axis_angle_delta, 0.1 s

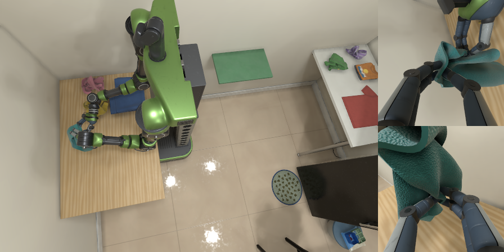R 602 43 175, 74 62 -25, 64 -77 0, 0, tips 0 -9 145, 12 6 147, -12 5 146. L 582 87 291, 67 -55 -50, -38 32 -87, 0, tips 0 7 146, 12 -5 147, -12 -8 148. Base. Camera 57 497 1524, -13 -27 -95, -98 17 9

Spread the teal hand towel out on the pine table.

right position: 0.1 0.1 0.0; thumb: 0.0 3.2 -2.1; index: 0.0 -2.6 -1.5; middle: 0.0 -2.4 -1.4
left position: 0.0 0.0 0.0; thumb: 0.0 -3.3 -2.2; index: 0.0 2.6 -1.5; middle: 0.0 2.9 -1.7
base: 0.0 0.0 0.0
